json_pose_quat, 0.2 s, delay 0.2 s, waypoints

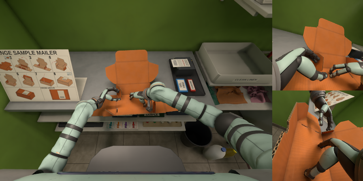R 423 -11 893, 1 1 -100, 54 84 1, 81, tips 13 -5 103, 18 89 104, 4 95 104. L 443 102 943, 18 -87 -46, -97 -22 4, 44, tips 13 -11 105, 17 -68 106, 4 -68 105. Base. Head 0 54. Camera 65 0 1526, 57 0 -82, 0 -100 0
{"right": {"position": [0.423, -0.011, 0.893], "rotation": [0.003, 0.280, 0.960, 0.005], "gripper": 0.081, "thumb": [0.013, -0.005, 0.103], "index": [0.018, 0.089, 0.104], "middle": [0.004, 0.095, 0.104]}, "left": {"position": [0.443, 0.102, 0.943], "rotation": [0.337, 0.675, -0.524, 0.395], "gripper": 0.044, "thumb": [0.013, -0.011, 0.105], "index": [0.017, -0.068, 0.106], "middle": [0.004, -0.068, 0.105]}, "base": [0.000, 0.000, 0.000], "head": [0.000, 0.951]}

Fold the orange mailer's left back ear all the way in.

{"right": {"position": [0.422, -0.012, 0.881], "rotation": [0.000, 0.279, 0.960, 0.002], "gripper": 0.070, "thumb": [0.017, -0.006, 0.103], "index": [0.018, 0.090, 0.105], "middle": [0.004, 0.086, 0.107]}, "left": {"position": [0.444, 0.102, 0.942], "rotation": [0.337, 0.676, -0.524, 0.394], "thumb": [0.013, -0.011, 0.104], "index": [0.018, -0.068, 0.105], "middle": [0.004, -0.067, 0.105]}, "head": [0.003, 0.950]}
